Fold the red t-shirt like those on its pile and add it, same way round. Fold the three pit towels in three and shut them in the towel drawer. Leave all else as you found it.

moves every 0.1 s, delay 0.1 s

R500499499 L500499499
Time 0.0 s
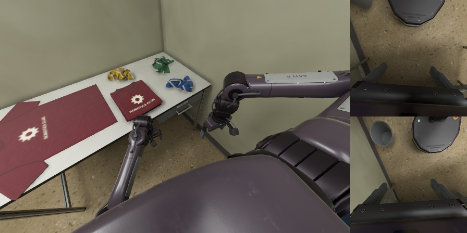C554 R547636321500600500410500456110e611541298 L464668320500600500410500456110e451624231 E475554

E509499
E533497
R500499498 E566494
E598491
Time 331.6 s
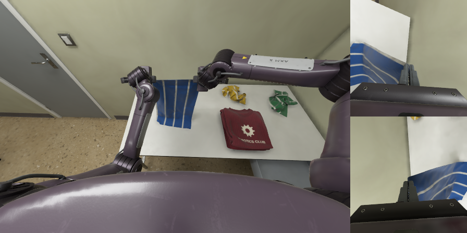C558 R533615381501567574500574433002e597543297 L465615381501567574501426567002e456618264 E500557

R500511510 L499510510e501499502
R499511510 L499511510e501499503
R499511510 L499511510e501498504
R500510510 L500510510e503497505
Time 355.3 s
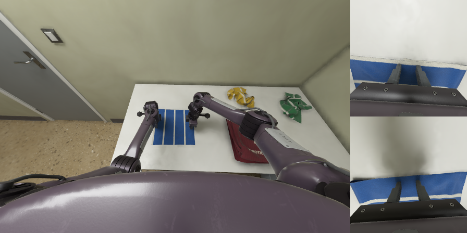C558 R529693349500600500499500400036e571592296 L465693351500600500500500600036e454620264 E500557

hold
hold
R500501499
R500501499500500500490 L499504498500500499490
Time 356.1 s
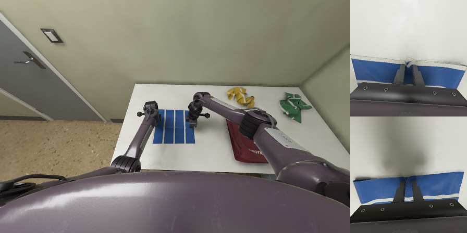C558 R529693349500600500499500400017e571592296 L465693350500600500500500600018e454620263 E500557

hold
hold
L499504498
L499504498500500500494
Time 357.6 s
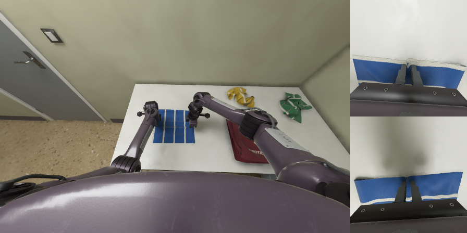C558 R529693349500600500499500400012e571592296 L466692351500600500501500600012e454620263 E500557

R501502499500500500495
R501502498
hold
hold
hold
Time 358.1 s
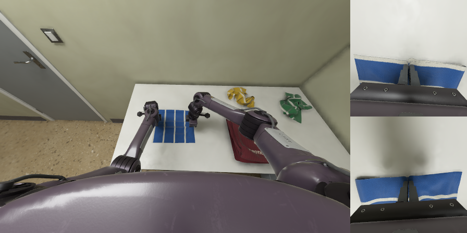C558 R529693349499600501499501400002e571592296 L466692350500600500501500600004e454620263 E500557

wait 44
R501497498 L498498499
R501491498499500499500 L498493499
R501488499 L499489499501500500495
R500486498 L499487499
R500486497 L499487498
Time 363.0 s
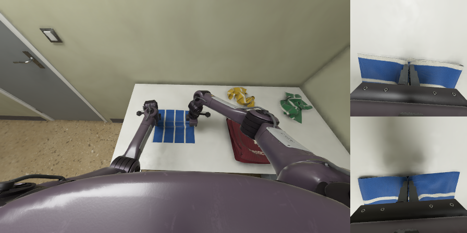C558 R529689348500600500499500400002e574591295 L465689350500600500501500600003e453620261 E500557

R500488497 L499488499
R501493499 L499493499
hold
R500499499
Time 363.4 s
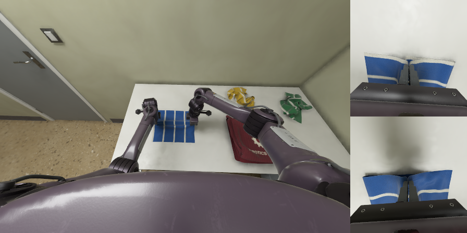C558 R529685348500600500499500400002e575590296 L465685350500600500501500600002e452620261 E500557

hold
hold
hold
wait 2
R500499497
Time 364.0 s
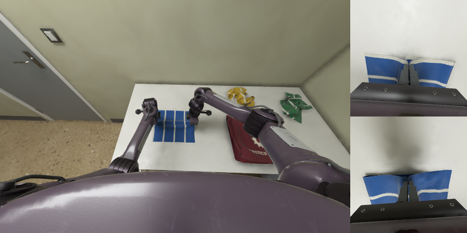C558 R529685348500600500499500400002e575590296 L465686350500600500501500600002e453620261 E500557

hold
R500499498
hold
hold
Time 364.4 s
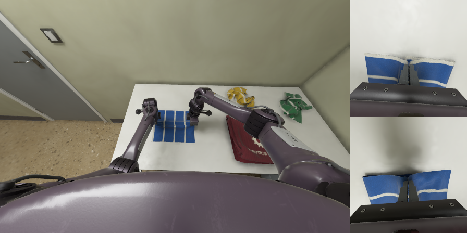C558 R529685348500600500499500400002e575590296 L465686350500600500501500600002e453620261 E500557

hold
hold
hold
R500489501503500500500 L499488502503500501500
R500479504505500500500 L499478504505500501500
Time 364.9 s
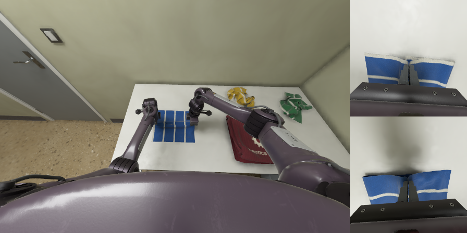C558 R529685348500600500499500400002e575590296 L465686350500600500501500600002e453620261 E500557

R500475504506500499500 L500475504506500500500
R500476504506500499500 L500476504506500500500
R499476505506500500500 L500476504506500500500
R500476505506500500500 L500476505506500500500
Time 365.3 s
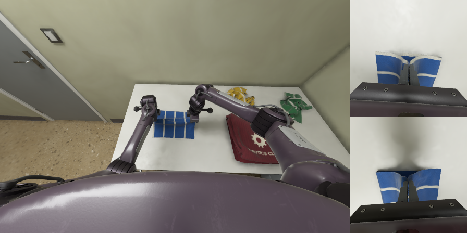C558 R529674350501600509500509400002e582587295 L465674353499599510501490599002e449622258 E500557

R500476504506500500500 L499476505506500500500
R500476505506500500500 L500475504506500500500
R499475505506500500500 L500475504506500500500
R499475504506500500500 L499475504506500500500
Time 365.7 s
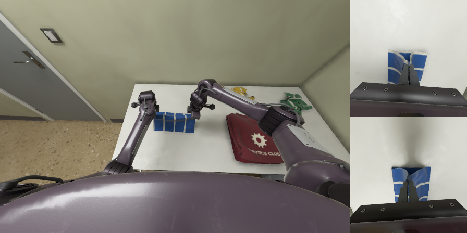C558 R529664353500598519499519402002e587584295 L465663355500598519501481598002e446622257 E500557

R499476503507500499500e507487503 L500475504507500500500
R500476503507500499500e509482504 L500475503507500500500
R500475501508500500500e511485501 L499475501508500500500
R500474500509500500500e511486500 L500475499509500500500
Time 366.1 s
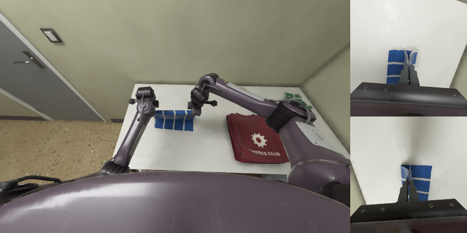C558 R529654355501596528500528404002e590579295 L465654357499596528501472596002e444622257 E500557

R500474499509500500500e509484501 L500475498509500500500
R499474499509500500500e508484501 L499474499509500500500
R499475499509500500500e507486500 L500475499509500500500
R500475499508500499500e507485501 L500475499509500500500
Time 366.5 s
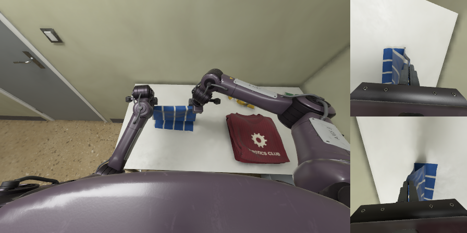C558 R529642355500591542499542409002e596571295 L465641357499591542501458591002e438623254 E500557

R500475499508500499500e505486501 L500475499509501500500
R499474500509500500500e504488500 L499474499509500499500
R500474499509500500500e505486500 L499474499509500499500
R500474499509500500500e504481501 L500474498509500500500
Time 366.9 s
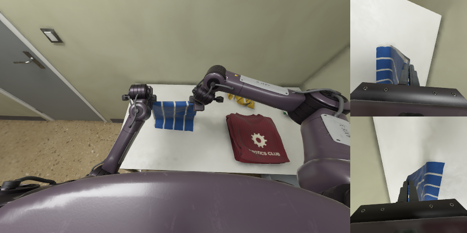C558 R529632355501585552500552415002e598566295 L465632357500585553501447585002e434623253 E500557

R499474498508500500500e504478502 L500474498508500500500
R499474498507500499500e501479503 L499474498508500500500
R500474498507500499500e500478502 L500474498507500500500
R499474498506500500500e500478501 L500474497506500500500
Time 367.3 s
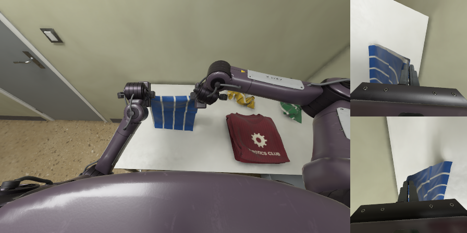C558 R529619355501577564500564423002e600555296 L465619356500577564501436577002e427621255 E500557

R500474498505500500500e500477501 L500475496506500500500
R500475497505500500500e499475500 L499475497506500500500
R499475497506500500500e498476500 L500475497505500500500
R499474497506500499500e497477499 L500474496505500500500e491492512
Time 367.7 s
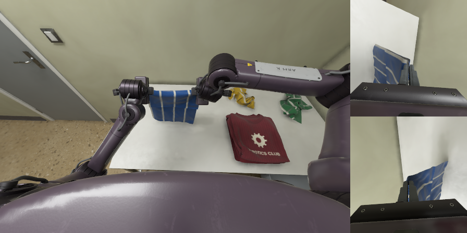C558 R529608354500571570500570429002e600544296 L465608355500571570501430571002e422618258 E500557

R500474497506500499500e497476498 L500474496506500500500e490492512
R500475497506501500500e497476497 L500474496506500500500e492493511
R500474497505501500500e497475496 L500474496506500500500e493493510
R499476497505500500500e497477495 L500476497505500500500e495493509
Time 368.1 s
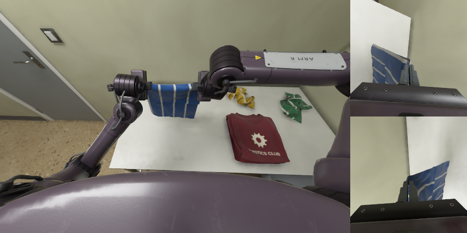C558 R529597354501565576499576435002e599533294 L465597354500565576501424565002e416614263 E500557

R500485498e498486497 L500485498504500500500e498496506
R500495498 L500495498e501499502
Le503501500
hold
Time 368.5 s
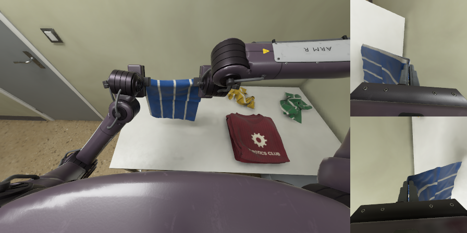C558 R529592353501562578499578438002e599529293 L466592354500561579501421561002e415613264 E500557

hold
hold
hold
hold
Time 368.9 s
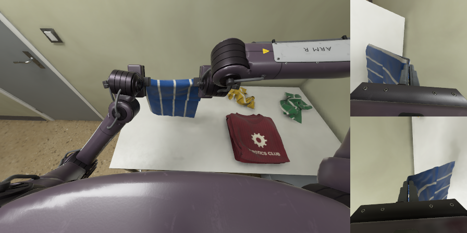C558 R529592353501562578499578438002e598529293 L466592354500562579501421562002e415613264 E500557

hold
hold
hold
hold
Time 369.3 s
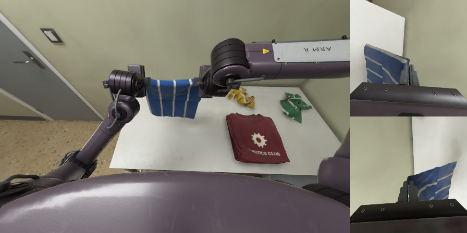C558 R529592353501562578500578438002e598529293 L465592354500562579501421562002e415613264 E500557

hold
hold
hold
hold
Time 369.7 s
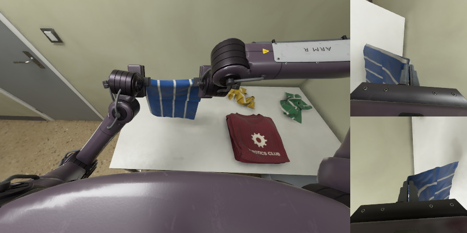C558 R529592353501562578499578438002e598529293 L466592354500562579501421562002e415613264 E500557

hold
hold
hold
B499498499
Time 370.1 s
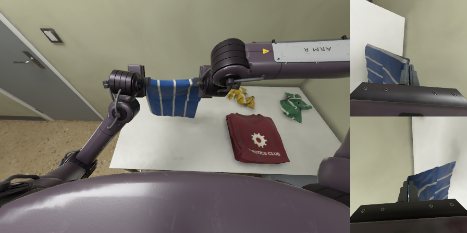C558 R529592353501562578499578438002e598529293 L466592354500562579501421562002e415613264 E500557

B497494497
B494487493
B491480489
B487473486
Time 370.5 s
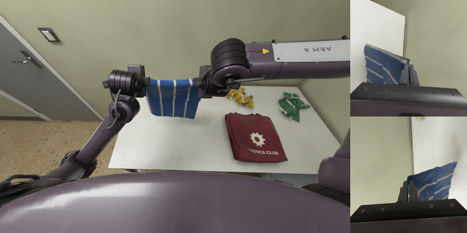C558 R529592353501562578500578438002e600529292 L466592353500562579501421562002e417613263 E500557

B484467483
B481461480
B478456477
B476452475
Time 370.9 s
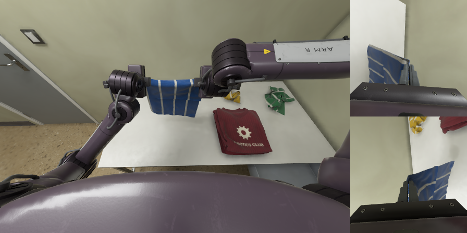C558 R529592353501562578500578438002e599529292 L466592353500562579501421562002e415613264 E500557

B474448472
B472445470
B470442469
B469439468
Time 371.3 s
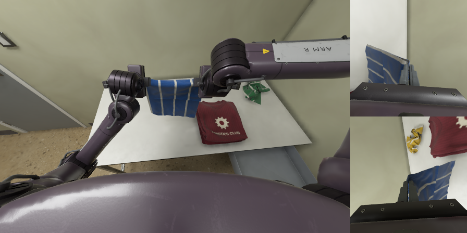C558 R529592353501562578500578438002e603529290 L466592353500562579501421562002e419613263 E500557

B469438467
B468438467
B468438467
B469438467
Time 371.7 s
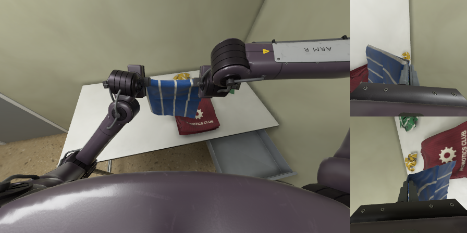C558 R529592353501562578499578438002e603529290 L465592353500562579501421562002e419613263 E500557

B470440468
R499499499 B471443469
B472446471
B475449473
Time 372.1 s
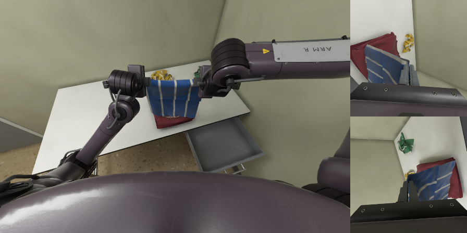C558 R529592353501562578499578438002e598529293 L465592354500561579501421561002e414613264 E500557

B477453475
B479459478
B482464481
B485470484
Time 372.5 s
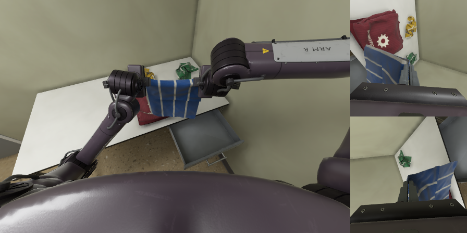C558 R528592354501562578499578438002e597529293 L465592354500561579501421561002e414613264 E500557

B488476487
B492482491
B495489495
hold
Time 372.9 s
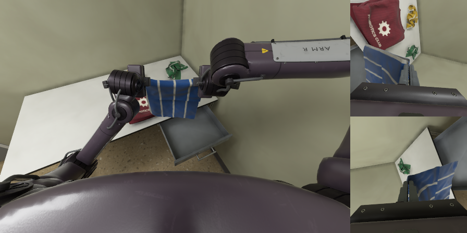C558 R528592354501562578499578438002e598529294 L465592354500561579501421561002e415613264 E500557

hold
hold
hold
hold
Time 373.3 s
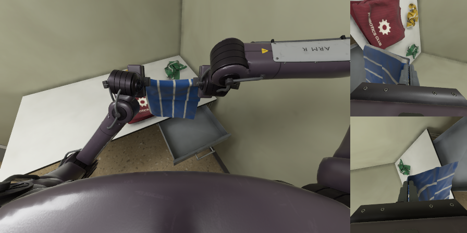C558 R529592354501562578500578438002e598529293 L465592354500562579501421562002e415613264 E500557

hold
hold
hold
hold
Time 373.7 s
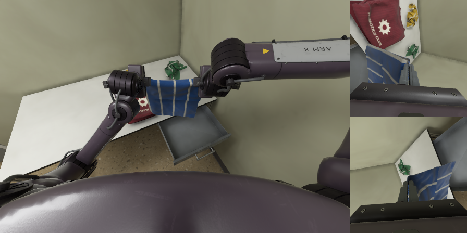C558 R529592353501562578500578438002e598529293 L465592354500561579501421561002e415613264 E500557

hold
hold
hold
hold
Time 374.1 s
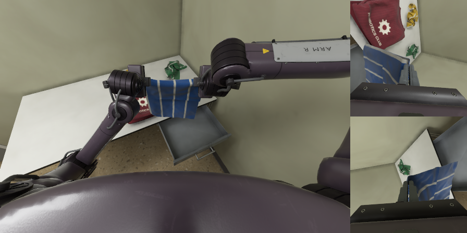C558 R529592353501562578500578438002e599529293 L466592354500561579501421561002e415613264 E500557

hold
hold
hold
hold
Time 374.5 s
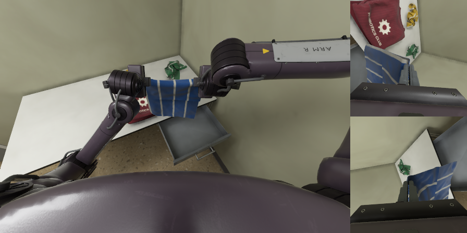C558 R529592353501562578500578438002e598529293 L466592354500561579501421561002e415613264 E500557

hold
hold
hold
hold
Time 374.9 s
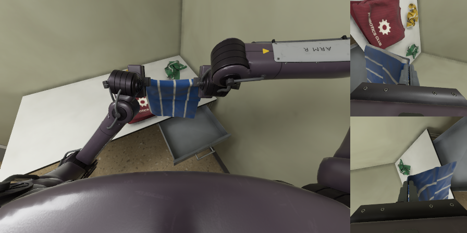C558 R529592353501562578500578438002e598529293 L465592354500561579501421561002e415613264 E500557

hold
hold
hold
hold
